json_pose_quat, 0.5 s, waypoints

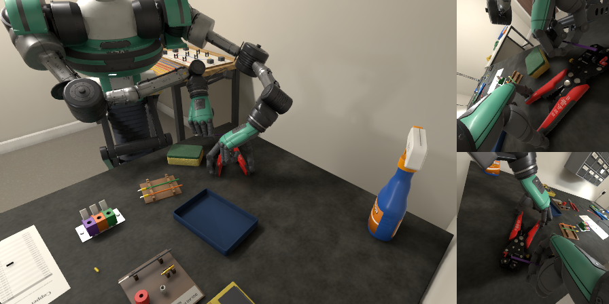R 355 215 20, 8 18 -98, 90 -43 -1, 0, tips 18 37 106, 20 52 108, 7 44 67, -10 41 60, -22 40 54. L 522 204 14, 18 -10 -98, 38 92 -3, 94, tips 15 7 124, 24 -101 125, 6 -102 125, -10 -40 66, -21 -39 59. Base. Camera 1059 -67 457, -76 36 -54, 43 90 0
{"right": {"position": [0.355, 0.215, 0.020], "rotation": [0.057, -0.841, -0.532, -0.082], "gripper": 0.000, "thumb": [0.018, 0.037, 0.106], "index": [0.020, 0.052, 0.108], "middle": [0.007, 0.044, 0.067], "ring": [-0.010, 0.041, 0.060], "little": [-0.022, 0.040, 0.054]}, "left": {"position": [0.522, 0.204, 0.014], "rotation": [0.097, 0.194, 0.976, -0.034], "gripper": 0.094, "thumb": [0.015, 0.007, 0.124], "index": [0.024, -0.101, 0.125], "middle": [0.006, -0.102, 0.125], "ring": [-0.010, -0.040, 0.066], "little": [-0.021, -0.039, 0.059]}, "base": [0.000, 0.000, 0.000]}

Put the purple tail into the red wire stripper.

{"right": {"position": [0.357, 0.225, 0.008], "rotation": [0.041, -0.856, -0.512, -0.060], "thumb": [0.018, 0.040, 0.104], "index": [0.020, 0.050, 0.106], "middle": [0.007, 0.045, 0.067], "ring": [-0.010, 0.042, 0.060]}, "left": {"rotation": [0.097, 0.190, 0.976, -0.035], "thumb": [0.015, 0.008, 0.125], "index": [0.024, -0.102, 0.125], "middle": [0.007, -0.101, 0.125]}}
